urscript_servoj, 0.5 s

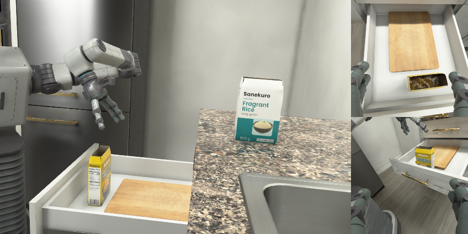R joints 41 39 -7 124 -77 80 -124, 489 -88 251, 1 92 -40, 99 -7 -16, 126, tips 0 -75 146, 12 74 147, -12 74 147. L joints -31 107 77 127 -103 97 -2, 564 326 260, 45 30 -84, 61 -79 5, 126, tips 0 75 145, 12 -74 147, -12 -74 147. Torso joints 52. Camera 1522 -203 546, -74 63 -23, 64 77 7
servoj([0.7136, 0.6797, -0.1247, 2.1713, -1.3465, 1.3970, -2.1683]) # right
rq_move(0) # right
set_thumb([0.000, -0.075, 0.146]) # right
set_index([0.012, 0.074, 0.147]) # right
set_middle([-0.012, 0.074, 0.147]) # right
servoj([-0.5340, 1.8691, 1.3476, 2.2172, -1.7995, 1.6977, -0.0340]) # left
rq_move(0) # left
set_thumb([0.000, 0.075, 0.145]) # left
set_index([0.012, -0.074, 0.147]) # left
set_middle([-0.012, -0.074, 0.147]) # left
set_torso([0.052])

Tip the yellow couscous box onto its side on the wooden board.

servoj([0.7089, 0.6799, -0.1229, 2.1736, -1.3466, 1.3962, -2.1699]) # right
servoj([-0.6921, 2.1338, 1.3394, 2.0302, -1.7467, 1.6997, 0.2058]) # left
